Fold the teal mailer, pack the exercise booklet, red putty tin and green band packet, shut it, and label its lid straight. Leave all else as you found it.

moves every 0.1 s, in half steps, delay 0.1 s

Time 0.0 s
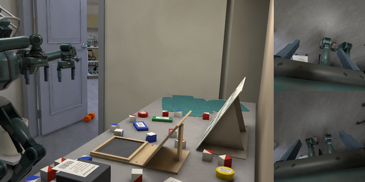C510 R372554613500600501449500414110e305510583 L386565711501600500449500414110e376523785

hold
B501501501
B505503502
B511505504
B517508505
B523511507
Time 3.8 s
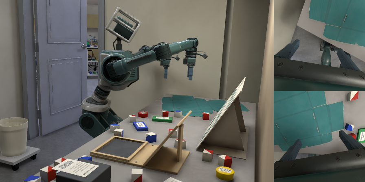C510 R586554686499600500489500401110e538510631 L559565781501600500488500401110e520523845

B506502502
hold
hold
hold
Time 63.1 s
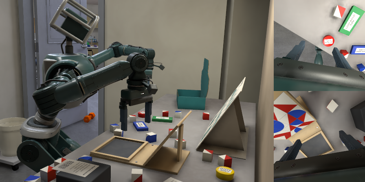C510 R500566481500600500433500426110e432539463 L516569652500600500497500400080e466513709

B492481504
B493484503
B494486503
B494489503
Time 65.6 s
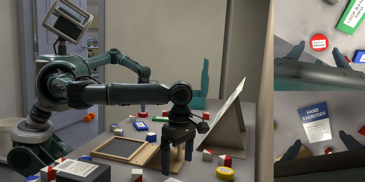C510 R532588440500600500434500425110e462534463 L511593641500600500499500400080e465523699

R508556500
R502530501500500500500
hold
hold
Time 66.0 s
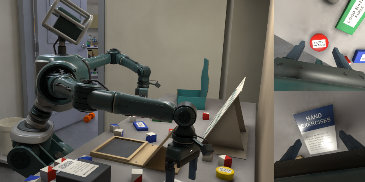C510 R534598440500600500434500425110e463536464 L511593641500600500499500400080e465523699

R499500502
hold
hold
hold
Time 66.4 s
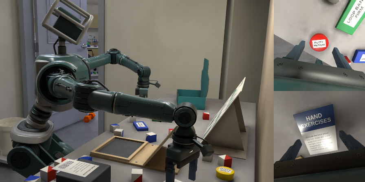C510 R534598440500600500434500425110e463536464 L511593641500600500499500400080e465523699

hold
R500498500
R498498499
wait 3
R502512501 L500510500
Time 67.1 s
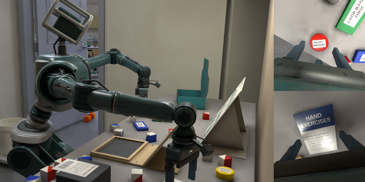C510 R534598440500600500434500425110e463536464 L511593641500600500499500400080e465523699

R502524499 L500522500
R502530499 L500536500
R500526500500500500489 L500542500500498500474
R500518500 L500530500
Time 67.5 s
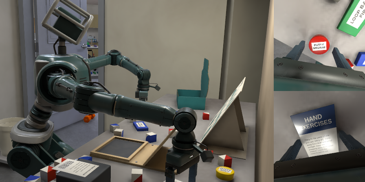C510 R534603440500600500434500425107e464538464 L511599641500600500500500400077e466526699

R500510500 L499514502500500500500
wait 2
R500508500500500500492
R500506500 L501498498500500500493
R500494500 L501488498500500500504
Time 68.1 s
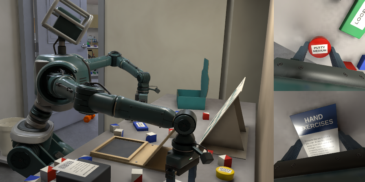C510 R534603440500600500434500425104e464538464 L511601641500600500499500400058e466527699

R498476499 L502470499
R496436501 L502440501e492468500
R489402503 L499416502
R475390508 L499404504
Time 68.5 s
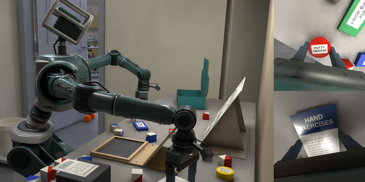C510 R534595440500600500434500425104e462535463 L512593641500600500500500400058e464521699

R457400513 L497408510
R436420522 L492418529500496500500
R416442529 L484432552500494500500
R404460541 L478456573500492500500e444492539
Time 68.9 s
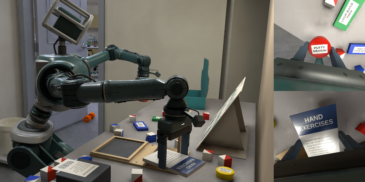C510 R523576444500600500434500425104e448533457 L510574645500600500501500400058e458516703

R405476551 L476478583499492502500e439500542
R412486565 L474490590501492502500
R419488578 L474492588502492501500
R431492587 L479494571500492500500
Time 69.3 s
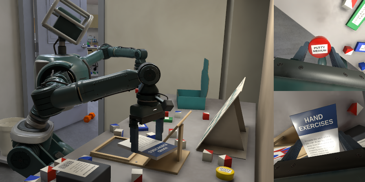C510 R504571455501600499434500425104e431539453 L505569663500600500507500400058e445518712

R441494596 L485498548500494500500
R452498601 L493498525
R457498605
R467500609501502502500
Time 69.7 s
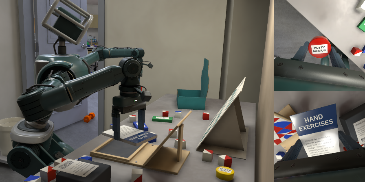C510 R493569475500600499434500425104e426541453 L502569672500600500510500401058e440520715

R474500611502506501500
R485500616502510501500
R494500616502516501500
R506500616501518502500
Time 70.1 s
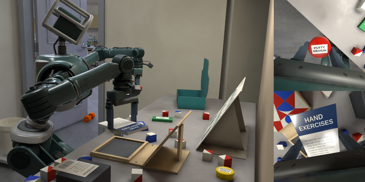C510 R488569498501600499430500429104e435537454 L503569672500600500510500401058e440520714

R515500614503518503500e593456525
R523502614504518501500e598450535
R528500613502518499500e600446545
R530502614502518501500
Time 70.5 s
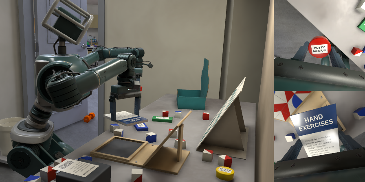C510 R492569521500600499421500438104e455527461 L503569672500600500510500401058e440520714

R530502612502518501500
R530502612502518501500
R530502612502518501500e587462584
R530502612502518501500
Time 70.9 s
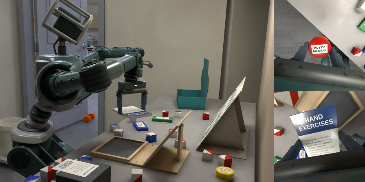C510 R498569543500600499414500449104e475519476 L503569672500600500510500401058e440520714

R530500612502518501500 L500500500
R530500612502518501500
R530502612502518499500
R530502614502518499500e546480606
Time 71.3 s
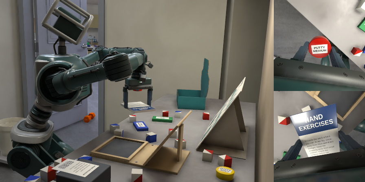C510 R504569566499600499408499461104e489514496 L503569672500600500510500401058e440520714

R530502612502518501500
R531500610502518501500
R531502610500518500500
R530502612501518498500
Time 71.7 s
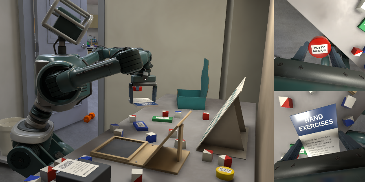C510 R511569588499600500404499473104e496512519 L503569672500600500510500401058e440520714

R529502607502518499500
R522502587502518499500
R517502560502518501500
R510500532
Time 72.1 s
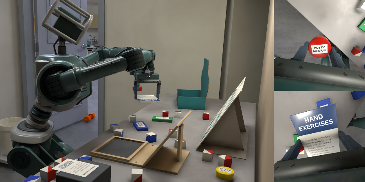C510 R516569608500600500401500486104e497513537 L503569672500600500510500401058e440520714

R503500511500504500500
hold
R500500500
hold
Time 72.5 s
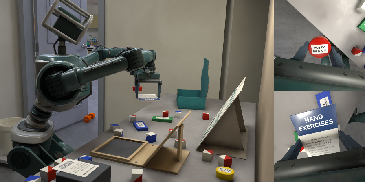C510 R516570610500600500401500489104e497514539 L503569672500600500510500401058e440520714

B501501500
B502504499
B503506498
B504509498
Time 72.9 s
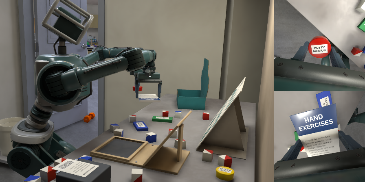C510 R517570611500600500401500489104e497514540 L503569672500600500510500401058e441520716

B505511498
B506514497
B507516496
B508519496
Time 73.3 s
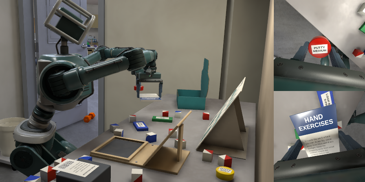C510 R519570615500600500400500490104e499514545 L506569677500600500509500400058e444520721

B509521495
B510523495
B512525494
B513527494
